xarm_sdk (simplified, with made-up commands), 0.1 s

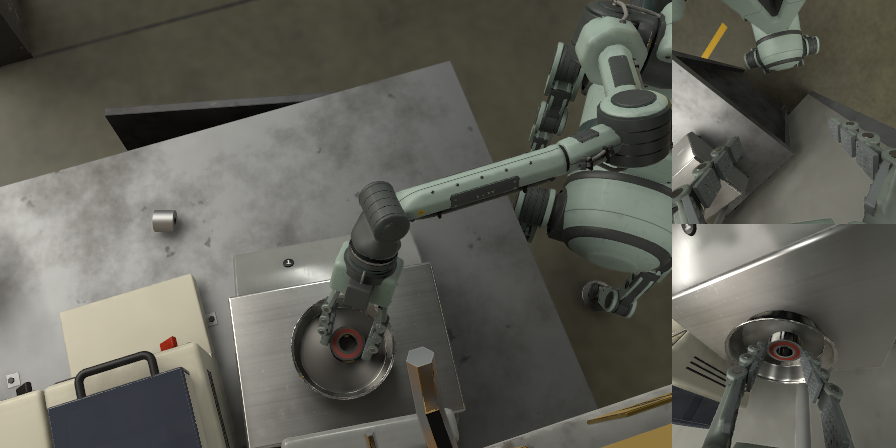R 693 -463 148, 50 -1 -87, 3 100 0, 51. L 407 -29 301, 0 0 -100, 0 100 0, 116. Camera 872 -417 1169, -31 -11 -94, -31 95 -1
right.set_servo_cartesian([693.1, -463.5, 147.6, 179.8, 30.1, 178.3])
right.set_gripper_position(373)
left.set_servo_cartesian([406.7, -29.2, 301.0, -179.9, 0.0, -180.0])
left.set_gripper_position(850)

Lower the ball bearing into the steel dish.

right.set_servo_cartesian([693.1, -463.5, 147.6, 179.9, 30.0, 178.3])
right.set_gripper_position(447)
